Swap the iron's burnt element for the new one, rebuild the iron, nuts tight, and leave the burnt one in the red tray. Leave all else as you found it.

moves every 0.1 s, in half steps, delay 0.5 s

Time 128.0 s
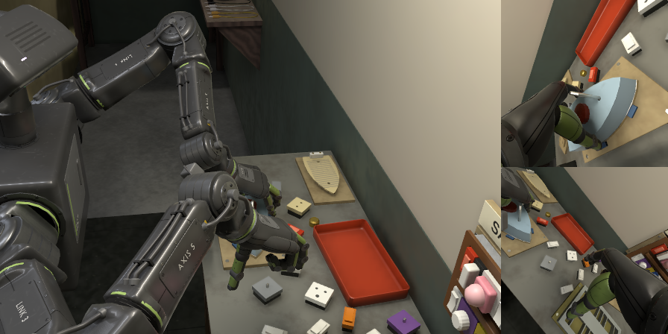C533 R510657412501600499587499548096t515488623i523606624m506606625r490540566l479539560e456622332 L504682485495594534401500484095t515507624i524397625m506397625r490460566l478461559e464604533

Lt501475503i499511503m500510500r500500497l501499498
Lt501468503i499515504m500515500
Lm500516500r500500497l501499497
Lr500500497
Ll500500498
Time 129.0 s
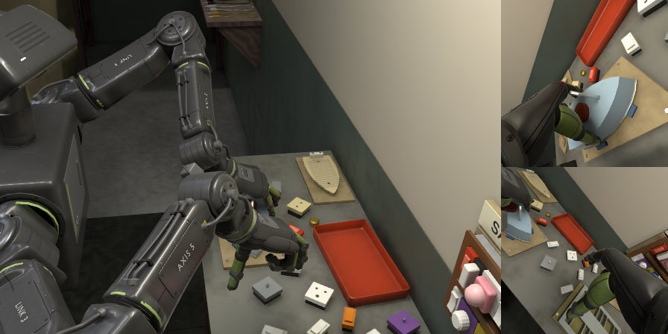C533 R510657412501600499587499548096t515488623i523606624m506606625r490540566l479539560e456622332 L504682485495594534401500484088t515504625i523400626m506402626r490460561l479460555e464604533

hold
hold
Lt499471502r500499499l500499499
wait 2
L499486503e494488501
L499472503e488482503
L499454503499500498500e484476507
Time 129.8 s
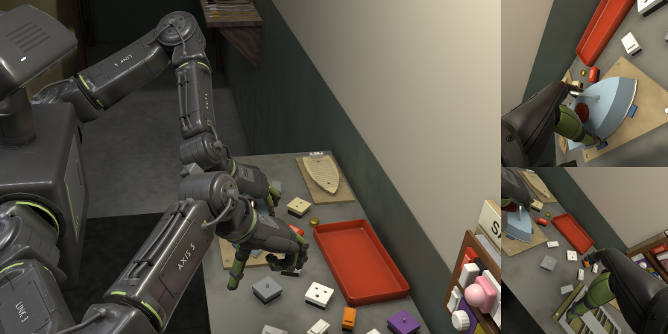C533 R510657412501600499587499548096t515488623i523606624m506606625r490540566l479539560e456622332 L504682485495594534401500484088t515504625i524401626m506402625r490458557l478459551e464604533

L499440503e478472510
L499434503e477470508
L498434501e477472508
L498434501e478474505
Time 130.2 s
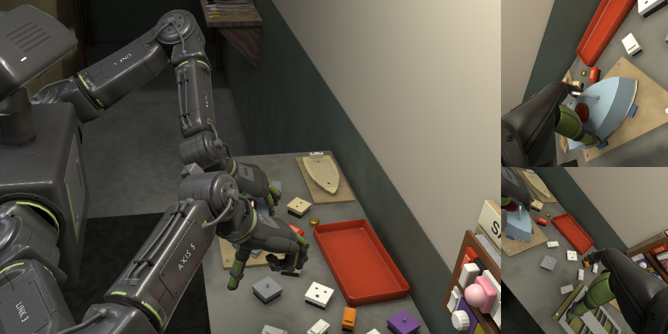C533 R510657412501600499587499548096t515488623i523606624m506606625r490540566l479539560e456622332 L504680485495594534401500484088t515504625i524401626m506402625r490458556l478458551e463602533

L498436501e478476505
L498448501e482480504
L496464502
L498480501
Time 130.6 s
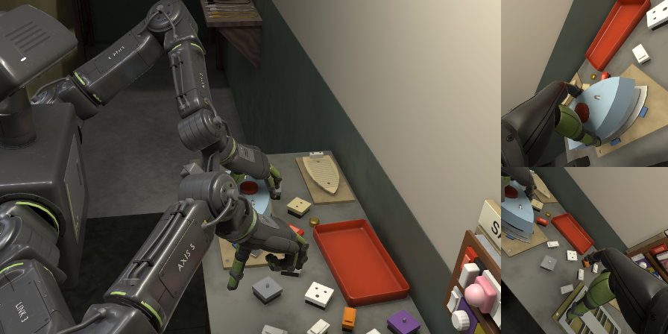C533 R510657412501600499587499548096t515488623i523606624m506606625r490540566l479539560e456622332 L504667485495594533401501484088t515504625i524401626m506401625r490458556l478458551e458596535

L498492501
hold
hold
hold
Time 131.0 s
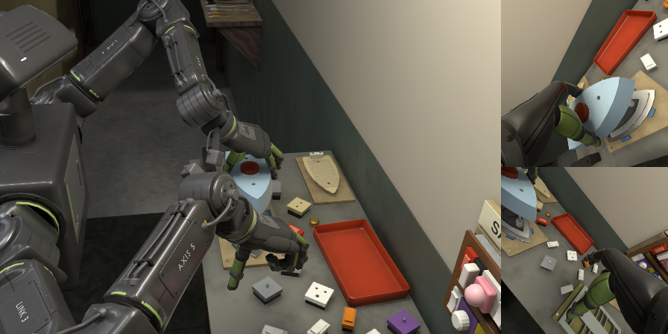C533 R510657412501600499587499548096t515488623i523606624m506606625r490540566l479539560e456622332 L503656485495594533401500484088t514504625i524401626m506401625r490458556l478458551e455591536

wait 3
L501498513500498500500
L506496528500496500500
L510494548498492501500t501472502i499510502m500517500r500499499
L516494567498488501500
L522496584500484500500
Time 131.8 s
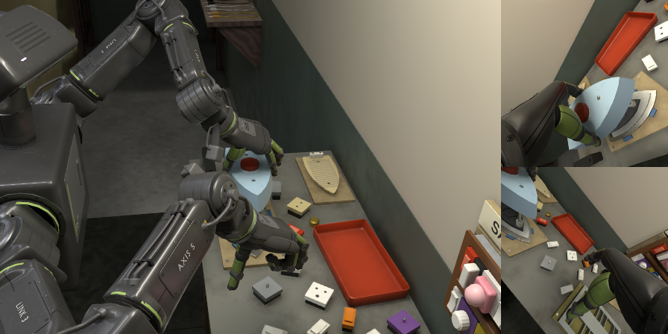C533 R510657412501600499587499548096t515488623i523606624m506606625r490540566l479539560e456622332 L504655485495594533401500484088t514504625i524401626m506401625r490458556l478458551e454591536

L526498594499482498500e477512547
L527498597499482498500e475512544
L527496597500482500500e476516541
L526496598500482500500e479518537
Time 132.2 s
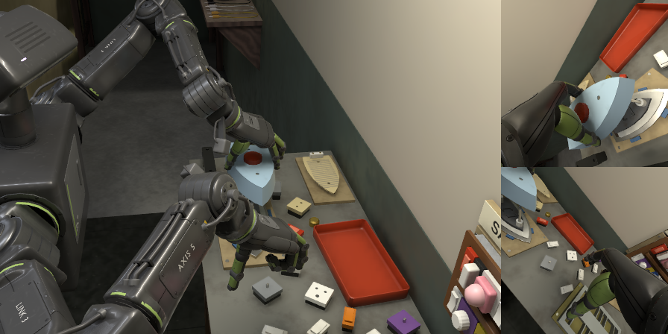C533 R510657412501600499587499548096t515488623i523606624m506606625r490540566l479539560e456622332 L506655492493594533402500480088t514504625i524401626m506401626r490457556l478458551e453592540

L526498598500482500500e480518535
L526502598501482497500e485520531
L525510592501482497500e490522526
L520528576500486500500e498526521
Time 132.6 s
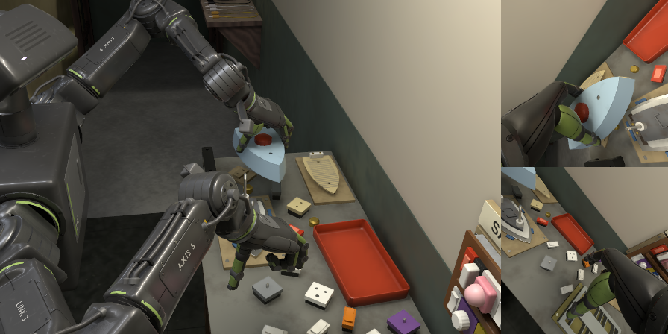C533 R510657412501600499587499548096t515488623i523606624m506606625r490540566l479539560e456622332 L512655513489594531406500467088t515504625i524400626m506401626r490457555l478458551e448595551

L514550557500490500500e505528515
L508572534e511532510
L502586514502496499500e517538508
L499586503
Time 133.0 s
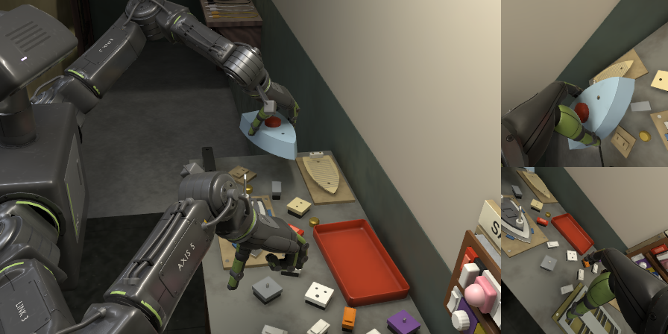C533 R510657412501600499587499548096t515488623i523606624m506606625r490540566l479539560e456622332 L519656537485595528412500452088t515504625i524400626m506401626r490457555l478458551e444601560

L497576499499500498500e517548510
L497554499e512540508
L498536501
L497522499
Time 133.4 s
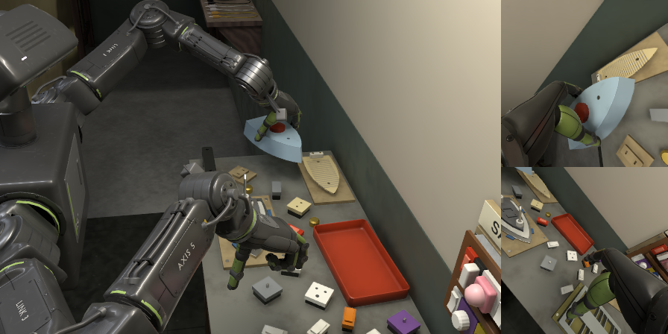C533 R510657412501600499587499548096t515488623i523606624m506606625r490540566l479539560e456622332 L521671546483594528415500448088t515504625i524400626m506401626r490457555l478458551e446608563

L497514499
L497506499
hold
L498504501
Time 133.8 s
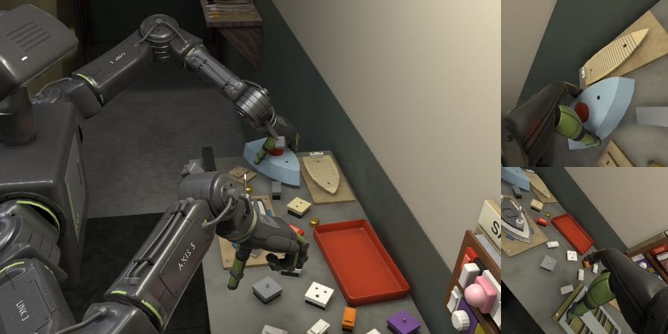C533 R510657412501600499587499548096t515488623i523606624m506606625r490540566l479539560e456622332 L521684546483595528415500447088t515504625i524400626m506401626r490457555l478458551e448615564

hold
Lt502479502i499507502m500513500
Lt501493501i500502500m500504500
L498502501t500501500i500499500m500499500
L496500502t500502500i500499500m500496500
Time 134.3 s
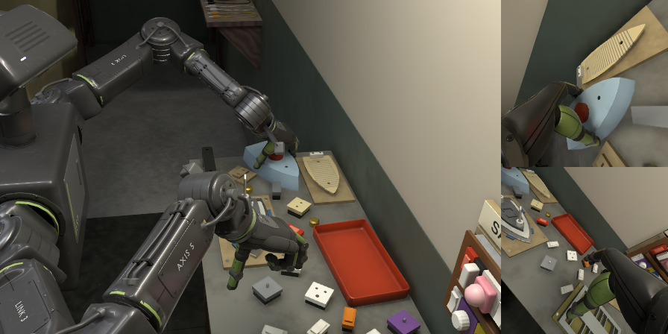C533 R510657412501600499587499548096t515488623i523606624m506606625r490540566l479539560e456622332 L521687546484595528415501447088t514504625i524400626m506401626r490457555l478458551e449617564

L496496500t500502499i500498499m500495500
L496488502t500501500m500496500
L498478501
L498464501
L497454499m500498500r500500501
L497458499t501501500i500495499r500501502l500500503
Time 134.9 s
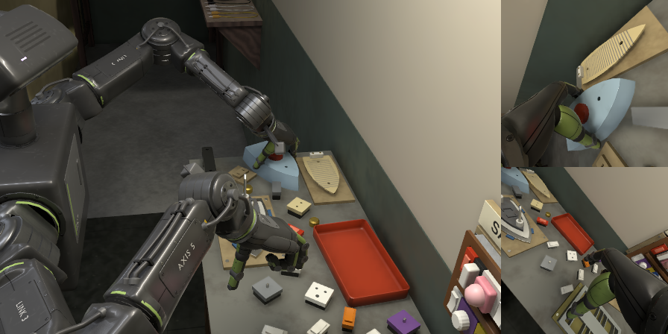C533 R510657412501600499587499548096t515488623i523606624m506606625r490540566l479539560e456622332 L522687546484595528415501447095t514508624i524398625m506399626r490457555l478458551e449617564

L498470501t501502499i500494498r500502506l500501504
L498486501t501503499r500501504l501503506
Lr500501506l501501503
Lr500501505l500500502
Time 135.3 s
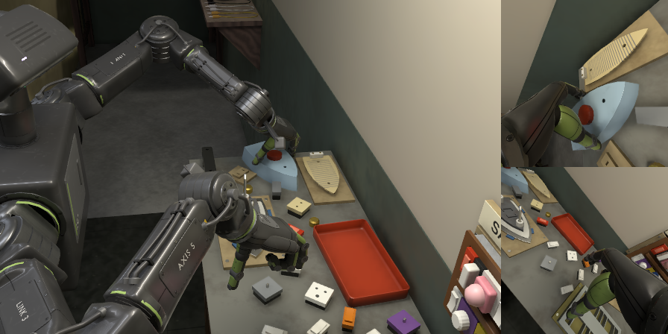C533 R510657412501600499587499548096t515488623i523606624m506606625r490540566l479539560e456622332 L521681546483595528415500447096t514509624i523401626m506396626r490457555l478458551e447615565

L498498501l500500502
Li500499500
L498496501t500491501i500507501m500505499r500500501l501501502
L498486501t500485501i500515501m500511499
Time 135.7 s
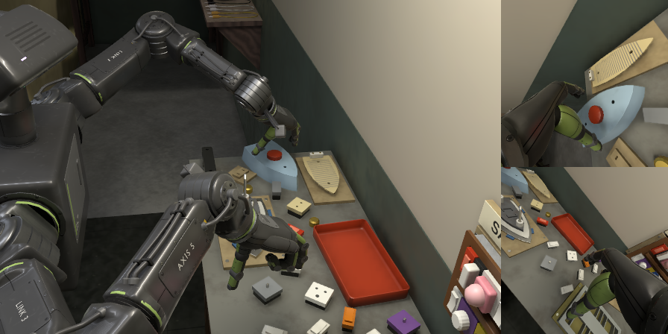C533 R510657412501600499587499548096t515488623i523606624m506606625r490540566l479539560e456622332 L521676546483595528415500447096t515512623i523395624m506394626r490459561l478460556e447614565

L498470501t500486501i500514501m500511500
L497448497i500511500m500513501e491474495
L493432490498502501500t500491501i500511500m500513501e489468494
L489430474495506498500i500511500m500512500e485470496
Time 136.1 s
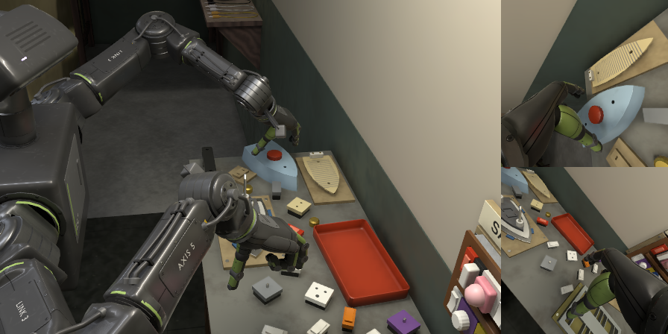C533 R510657412501600499587499548096t515488623i523606624m506606625r490540566l479539560e456622332 L521676546483595528415500448096t515512623i523394624m506395626r490460565l478460558e447613565

L481442456491510495500t500500498i500511500m500512500
L469462435489516494500t500494499i500511500m500512500
L464480418486520493500t500492500i500505500m500511500
L461494410483520492500t500490500i500506500m500506500
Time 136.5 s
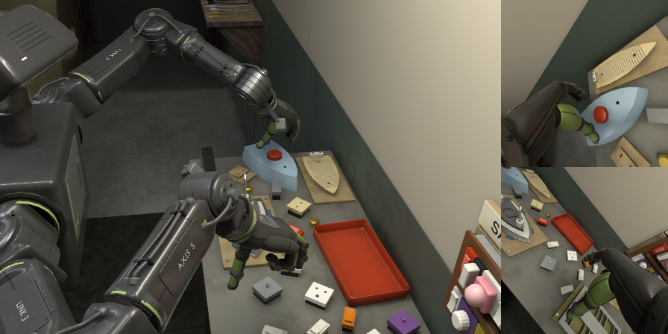C533 R510657412501600499587499548096t515488623i523606624m506606625r490540566l479539560e456622332 L521668545484595527415500448069t515495627i523412626m506410626r490460566l479461559e445609564

L460498408482520493500t500489500m500503500e494494501
L460498408480522494500t500497499i500504499m500503499e497492497
L460496408481522495500t501489498i500507499m500507498r500500498l500500499
L464498418483518496500t500496499i500501499m500502499r499500500l500500501
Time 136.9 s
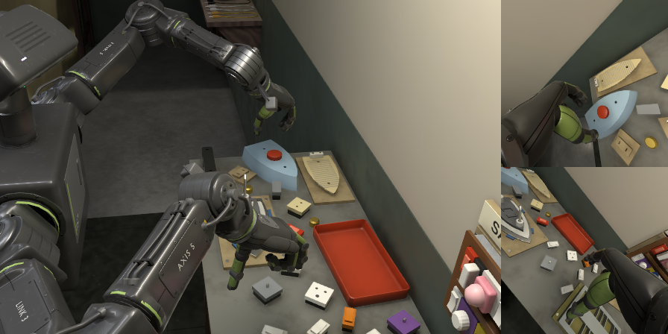C533 R510657412501600499587499548096t515488623i523606624m506606625r490540566l479539560e456622332 L517658536488597523411500455052t515491625i523425626m506423626r490460566l479461559e442606564

L469504430485516496500t501488498i500504499m500504499r500500498l500500499
L477520449488512499500t499502501i500496501m501496501r500500501l500500501
L486538467493508499500
L494556485496504500500t499505501m500496501e515520500
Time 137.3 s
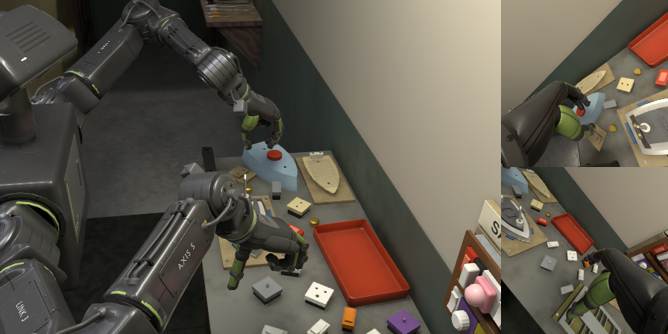C533 R510657412501600499587499548096t515488623i523606624m506606625r490540566l479539560e456622332 L509658515497599511405500470034t515479625i523431625m506430626r490460566l479461559e440604564

L497564497e517524499
L498554501e513520501
L499534503
L498516501
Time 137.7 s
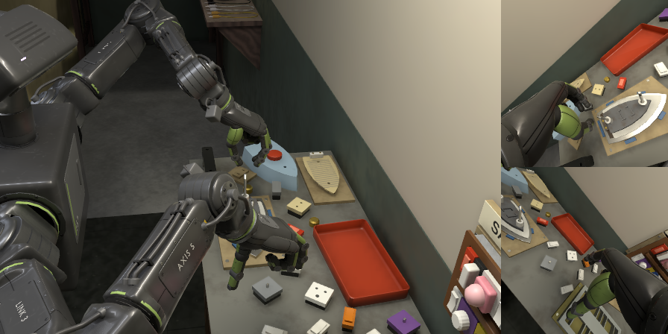C533 R510657412501600499587499548096t515488623i523606624m506606625r490540566l479539560e456622332 L502661498500600501402500482025t515473624i523433625m506433625r490460565l479461559e444606563

hold
hold
hold
hold
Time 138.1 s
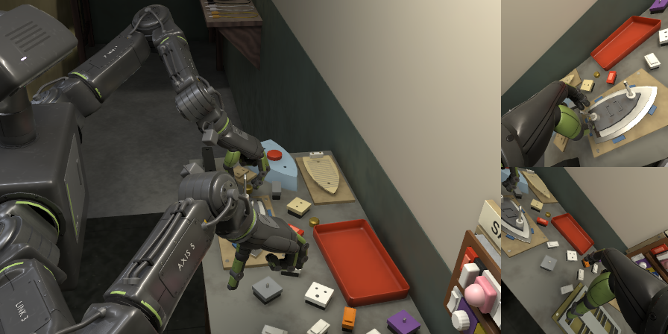C533 R510657412501600499587499548096t515488623i523606624m506606625r490540566l479539560e456622332 L502672497500600500401500483030t515476624i523430626m506430625r490460566l479461560e446609563

hold
L499496503
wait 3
L498510501
L497524499
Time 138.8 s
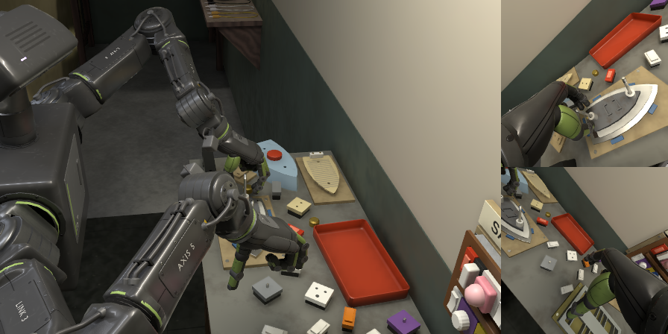C533 R510657412501600499587499548096t515488623i523606624m506606625r490540566l479539560e456622332 L502675497500600500401500483030t515476624i523430626m506430625r490460566l479461560e447610563

L497530499
L496526502
L498514501
hold
hold
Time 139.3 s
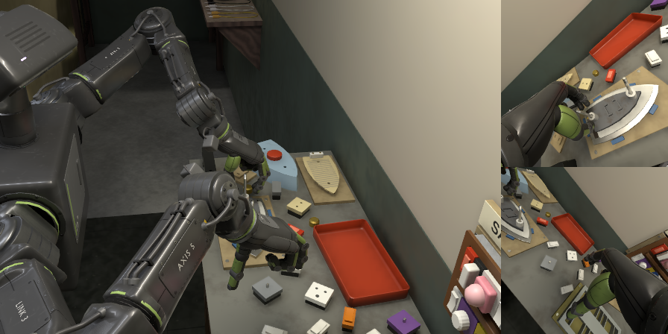C533 R510657412501600499587499548096t515488623i523606624m506606625r490540566l479539560e456622332 L502676497500600500401500483030t515476624i523430626m506430625r490460566l479461560e448612563

hold
Lt500496500i500506500m500505500
hold
Lt500496501i500506500m500505500
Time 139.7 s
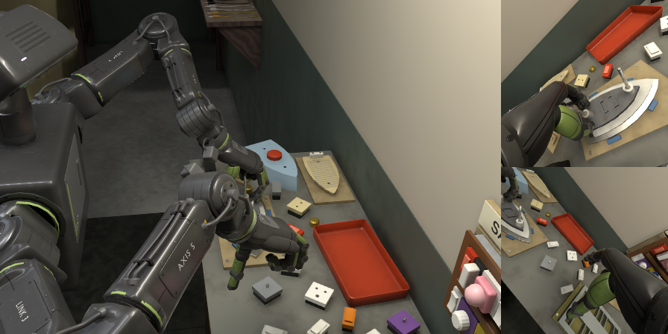C533 R510657412501600499587499548096t515488623i523606624m506606625r490540566l479539560e456622332 L502681497500600500401500483030t515476624i523430626m506430625r490460566l479461560e449614563

Lt500497501i500507500m500505500
Lt500496500i500506500m500505500
Lt500494500i500507500m500505500
Lt500494500i500507500m500505500
Lt500499500m500505500
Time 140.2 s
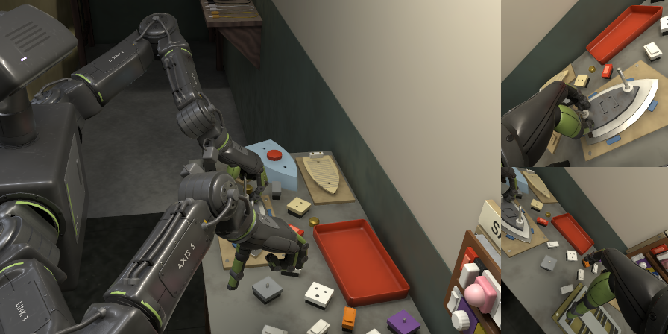C533 R510657412501600499587499548096t515488623i523606624m506606625r490540566l479539560e456622332 L502681497500600500401500483021t515472624i523436626m506435625r490460566l479461560e449614563

Lt500496498i500503498m500502499
Lt501490497i499504498m500503498r500500498l500500498
L496500502t502485495i499505497m500504497r500500497
Lm500505497l501500497
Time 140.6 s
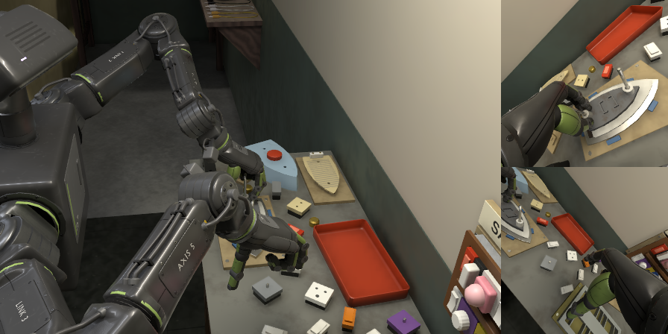C533 R510657412501600499587499548096t515488623i523606624m506606625r490540566l479539560e456622332 L502681497500600500401500483012t515468625i524442626m506440626r490460566l479461560e449614563

Lt501487496i498507497m500506497r500500497
Lt501488497r500500497l501499498
Lr500500497l501499498
Lr500500497l500500498
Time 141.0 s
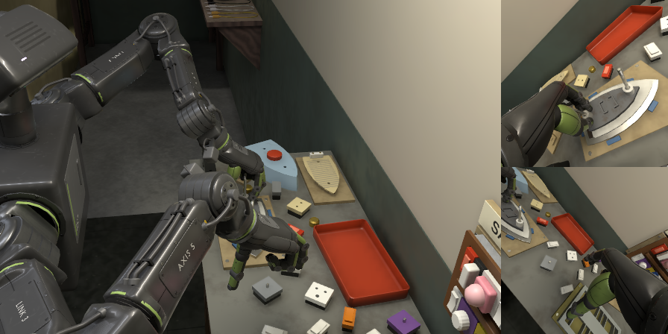C533 R510657412501600499587499548096t515488623i523606624m506606625r490540566l479539560e456622332 L502681497500600500401500483009t515467624i524444626m506441625r490460564l478461558e449614563

Li499507498l500500498
Lr500499497l500500498
hold
Ll500499498
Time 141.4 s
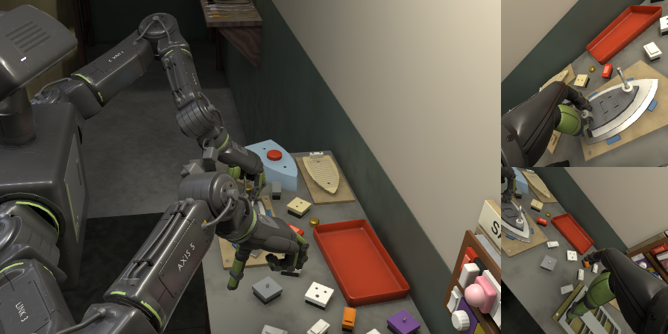C533 R510657412501600499587499548096t515488623i523606624m506606625r490540566l479539560e456622332 L502681496500600500401500483009t515467624i524444625m507441625r490460561l479460555e449614563

hold
Lr499499499
hold
L498494501
L498486501r500498499l500499499
